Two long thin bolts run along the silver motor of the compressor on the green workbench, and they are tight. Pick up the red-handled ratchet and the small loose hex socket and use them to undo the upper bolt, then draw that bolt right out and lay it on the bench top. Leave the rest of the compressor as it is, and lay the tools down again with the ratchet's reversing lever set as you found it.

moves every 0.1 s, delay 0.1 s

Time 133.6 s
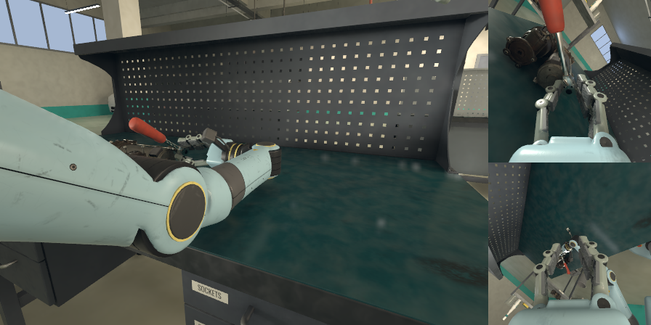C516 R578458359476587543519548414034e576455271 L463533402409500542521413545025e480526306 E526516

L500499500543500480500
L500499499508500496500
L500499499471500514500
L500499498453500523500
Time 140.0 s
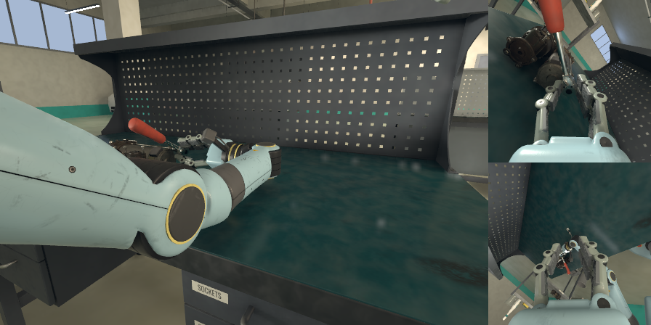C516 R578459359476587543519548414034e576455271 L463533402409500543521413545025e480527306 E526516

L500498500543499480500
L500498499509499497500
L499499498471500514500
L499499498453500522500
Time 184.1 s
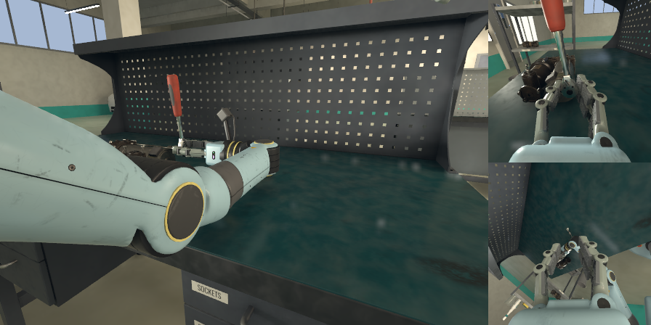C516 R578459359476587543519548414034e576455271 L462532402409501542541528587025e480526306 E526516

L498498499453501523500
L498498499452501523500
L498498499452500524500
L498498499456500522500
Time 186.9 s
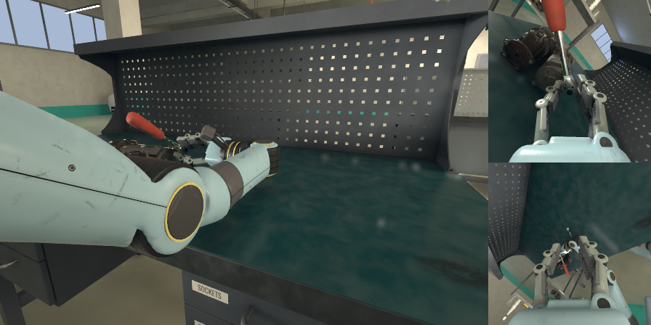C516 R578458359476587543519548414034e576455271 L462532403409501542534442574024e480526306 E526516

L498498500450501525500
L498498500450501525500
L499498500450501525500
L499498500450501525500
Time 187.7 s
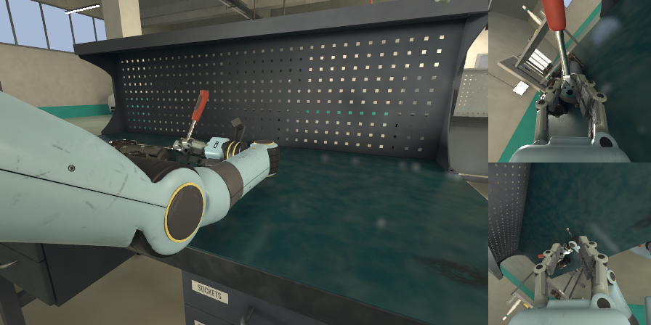C516 R578459359476587543519548414034e576455271 L462532403409501542521587544025e480527306 E526516

L499498499492500504500
L499498499530500486500
L499498499548500477500
L499498499551499476500
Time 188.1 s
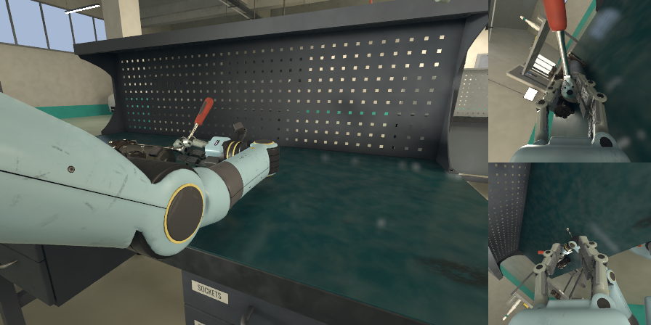C516 R578459359476587543519548414034e576455271 L462532403410501543530573562025e480527306 E526516

L498498499552499476500
L498498499551499476500
L499498499551499476500
L499498499551499476500
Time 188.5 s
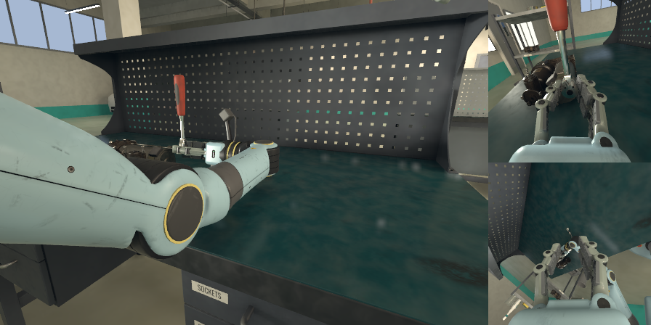C516 R578459359476587543519548414034e576455271 L462532403409500542542498591025e480527306 E526516

L499498499551500476500
L499498499550500476500
L499498499550499476500
L499498499550499476500
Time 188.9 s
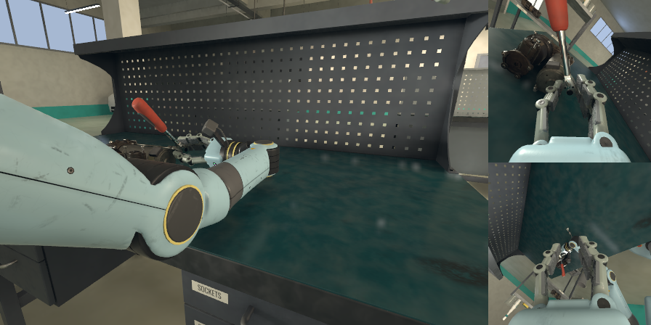C516 R578459359476587543519548414034e576455271 L462532403409500542527424559024e480527306 E526516

L499498499550500476500
L499498499543500479500
L499498499508500496500
L499498499471500515500
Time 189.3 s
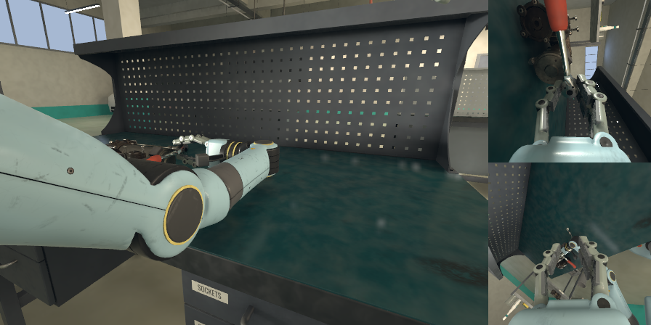C516 R578459359476587543519548414034e576455271 L462532403410500543506401514024e480527306 E526516

L499498499452500523500
L499498499449500525500
L499498499449500525500
L499498499449500525500
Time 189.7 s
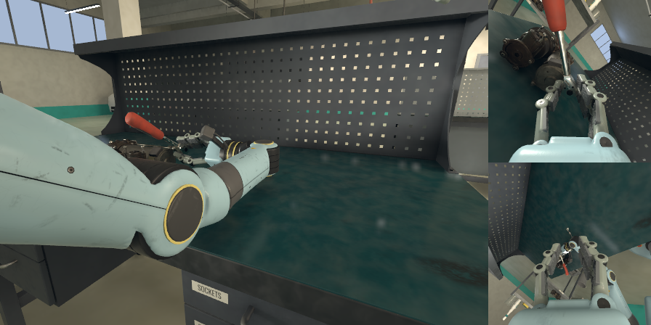C516 R578459359476587543519548414034e576455271 L462532403409501542534441574024e480527306 E526516

L499498499449500525500
L499498499448500525500
L499498499448500525500
L499498499449500525500
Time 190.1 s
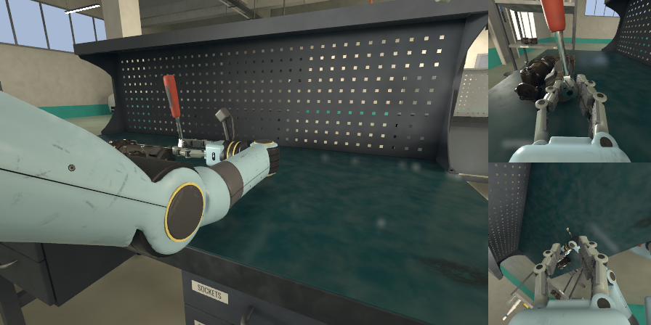C516 R578459359476587543519548414034e576455271 L462532403409501542541521589024e480526306 E526516

L499498499449500525500
L499498499449500525500
L499498499449501525500
L499498499456500521500
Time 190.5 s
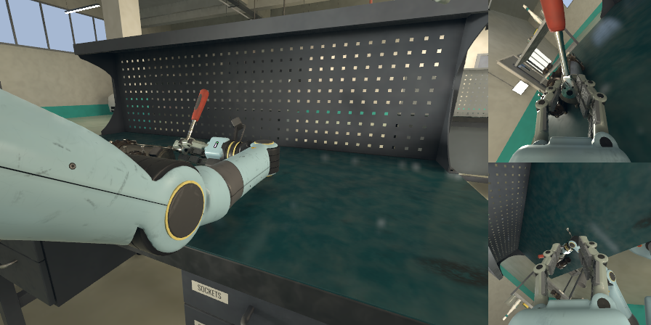C516 R578459359476587543519548414034e576455271 L462532403409500542521587545024e480527306 E526516

L499498499491500505500
L499498499528500487500
L499498499547500478500
L499498499551499476500
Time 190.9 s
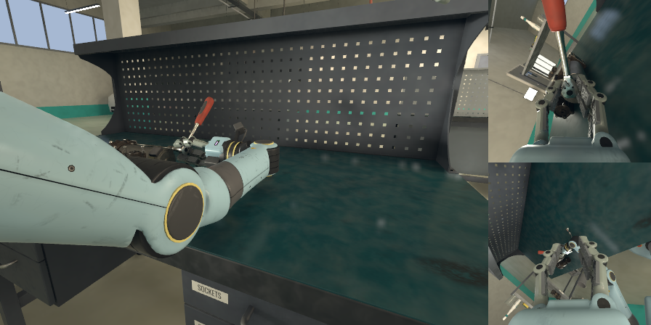C516 R578459359476587543519548414034e576455271 L462532403409500542529572562024e480527306 E526516

L499498499551499476500
L499498499550500476500
L499498499550500476500
L499498499550500476500
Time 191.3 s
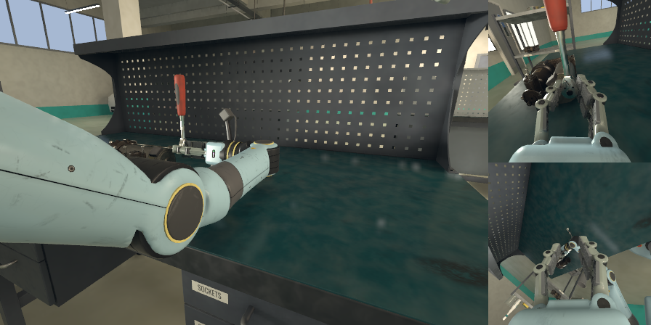C516 R578459359476587543519548414034e576455271 L462532403409500542542497591024e480527306 E526516

L499498499550500476500
L499498499550499476500
L499498500550499476500
L499498500550500476500
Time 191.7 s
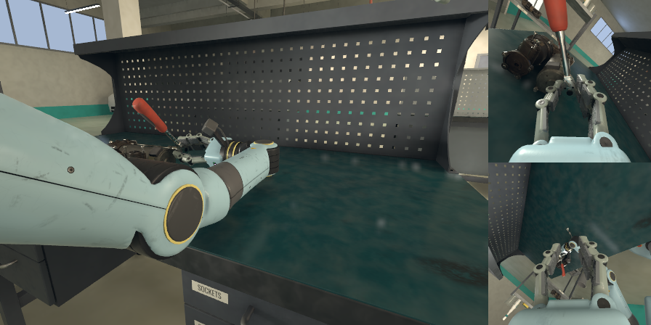C516 R578458359476587543519548414034e576455271 L462532402409500542527424559024e480527306 E526516

L499498500550500476500
L499498500547500478500
L499498500530500486500
hold
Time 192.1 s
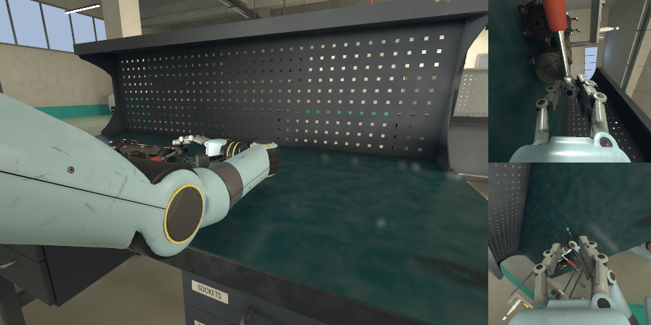C516 R578459359476587543519548414034e576455271 L462532402409500543500400501024e480527306 E526516

hold
hold
L499498500479500511500
L499498500458500521500
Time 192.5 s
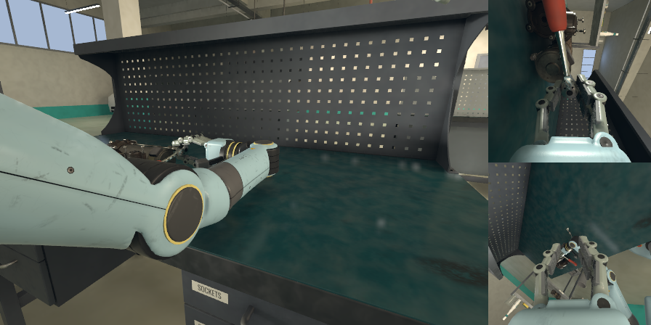C516 R578458359476587543519548414034e576455271 L462532403409500542505401511024e480527306 E526516

L499497500449500525500
L499498500449500525500
L499498500449501525500
L499498500449501525500
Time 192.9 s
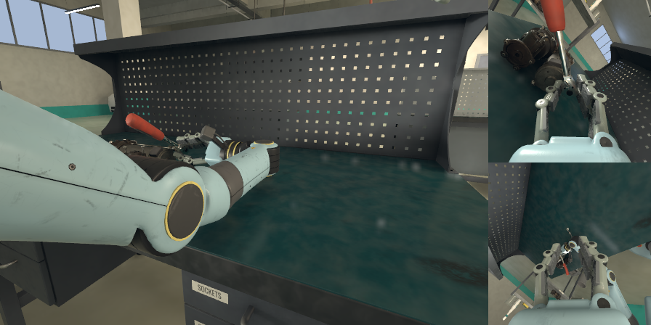C516 R578458359476587543519548414034e576455271 L462532402409501542534442574024e480527306 E526516

L499498500449501525500
L499498500449501525500
L499498500449501525500
L499498499449501525500
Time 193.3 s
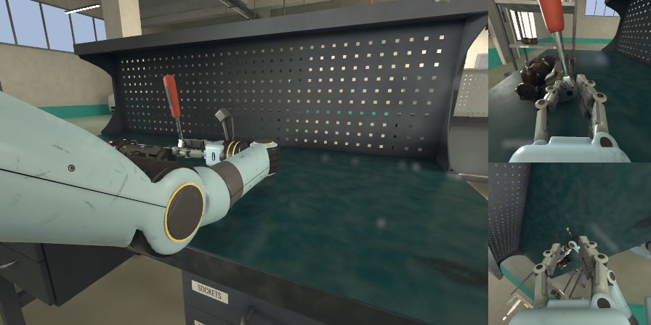C516 R578459359476587543519548414034e576455271 L462532403409501542541522588024e480527306 E526516

L499498499450500525500
L499498499450500525500
L499498499450500524500
L499498499457500521500
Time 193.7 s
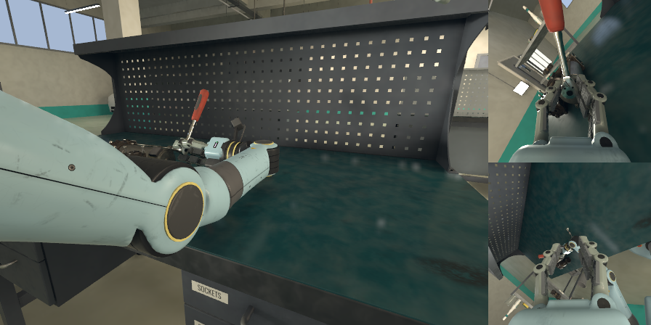C516 R578459359476587543519548414034e576455271 L462532403409500542521587544024e480526306 E526516

L499498499492500504500
L499498499530500486500
L499498499548500477500
L499498499552500476500
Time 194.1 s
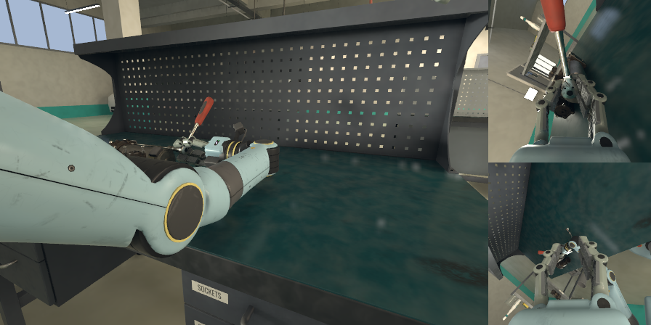C516 R578459359476587543519548414034e576455271 L462532403409501543529573561024e480527306 E526516

L499498499552499475500
L499498499552499475500
L499498499551499476500
L499498499550500476500
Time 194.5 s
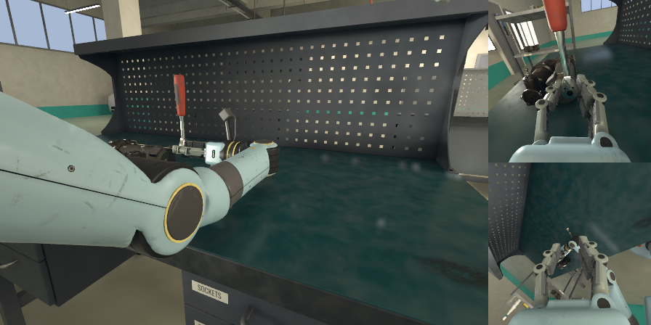C516 R578459359476587543519548414034e576455271 L462532403409500542542497591024e480527306 E526516

L499498499550500476500
L499498499550499476500
L499498499550499476500
L499498499550499476500
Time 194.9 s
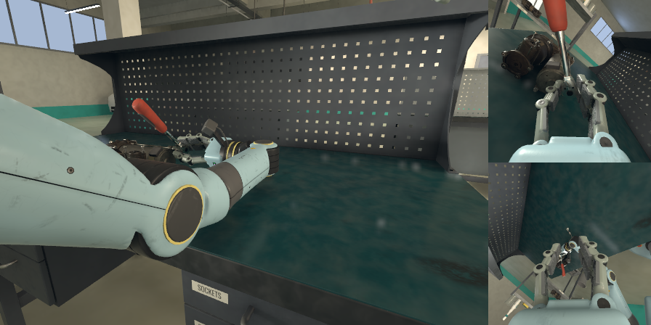C516 R578459359476587543519548414034e576455271 L462532403409500542527424559024e480527306 E526516

L499498499550499476500
L499498499543500479500
L499498499509500496500
L499498499471500515500
